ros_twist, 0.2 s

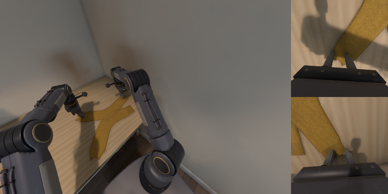R 611 -282 148, 0 0 -100, 100 -4 0, 35. L 629 40 148, 0 -1 -100, -100 4 0, 36. Base. Head -40 45. Camera 34 -53 723, 54 -45 -71, -64 -77 0

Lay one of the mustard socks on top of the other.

right_twist: {linear: {x: -0.027, y: -0.001, z: 0.017}, angular: {x: 0.00, y: 0.00, z: 0.00}}
right_gripper: {position: 0.000}
left_twist: {linear: {x: -0.027, y: 0.001, z: 0.017}, angular: {x: 0.00, y: 0.00, z: 0.00}}
left_gripper: {position: 0.002}
cmd_vel: {linear: {x: 0.000, y: 0.000}, angular: {z: 0.00}}
head: {pan: 0.00, tilt: 0.00}
